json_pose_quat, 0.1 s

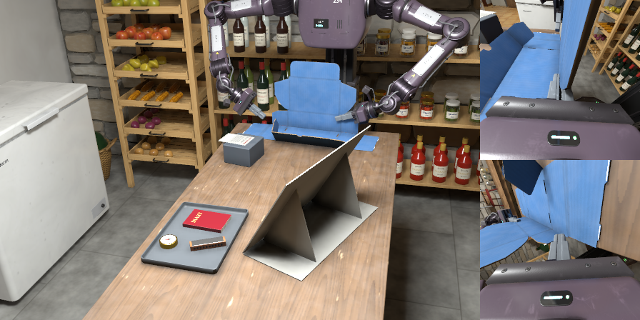R 364 -225 887, 2 82 -58, -1 -58 -82, 0. L 348 99 904, -1 -94 -35, -100 1 0, 3. Base. Camera 2255 529 1694, -81 -37 -45, -39 92 -6
{"right": {"position": [0.364, -0.225, 0.887], "rotation": [0.460, -0.888, 0.011, -0.006], "gripper": 0.000}, "left": {"position": [0.348, 0.099, 0.904], "rotation": [0.405, 0.576, -0.585, 0.403], "gripper": 0.003}, "base": [0.000, 0.000, 0.000]}

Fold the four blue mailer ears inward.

{"right": {"position": [0.322, -0.217, 0.884], "rotation": [0.462, -0.887, 0.011, -0.005]}, "left": {"position": [0.349, 0.098, 0.903], "rotation": [0.406, 0.575, -0.584, 0.403], "gripper": 0.000}}
